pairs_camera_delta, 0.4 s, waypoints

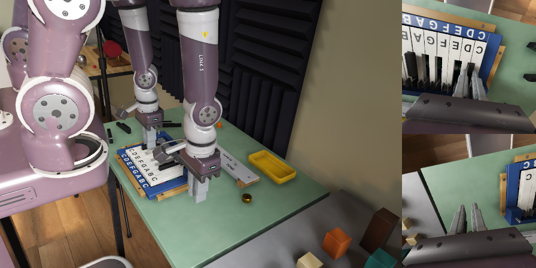R -9 140 677, -5 86 51, -55 -45 71, 16. L -165 29 924, -4 86 51, -56 -44 70, 11. Base. Camera 541, 5 -86 -50

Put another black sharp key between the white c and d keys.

R: position x=+0 y=+0 z=+0 rotation rx=-0.1 ry=+0.0 rz=+0.0 | L: position x=+0 y=+2 z=+1 rotation rx=-0.2 ry=-0.3 rz=+0.4 grip=+15 | base forward=+0 left=+0 turn_left=+0.0
